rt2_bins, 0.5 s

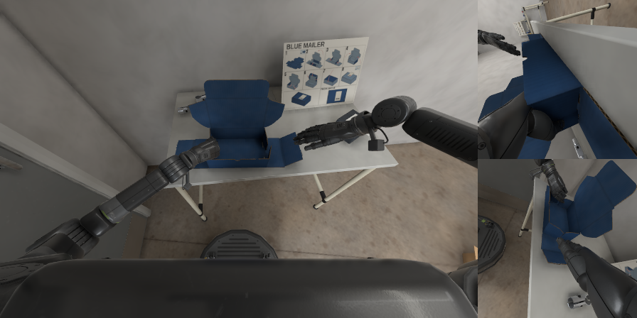R 415 -307 115, -5 -13 -99, 45 88 -14, 30, tips 56 104 75, 27 144 97, 5 153 102, -17 145 97, -40 123 85. L 508 118 49, 91 9 -41, -9 100 2, 0, tips 16 -40 123, 17 -52 125, 6 -45 62, -10 -43 56, -22 -41 51. Base. Head 0 55. Camera 81 -1 588, 54 0 -84, 0 -100 0

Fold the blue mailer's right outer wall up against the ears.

0 116 127 124 143 122 115 176 128 128 128 128 128 128 128 128 128 128 128 128 128 128 128 128 128 128 128 128 128 254 127 128 129 128 129 128 128 128 128 128 128 128 128 128 128 128 128 128 128 128
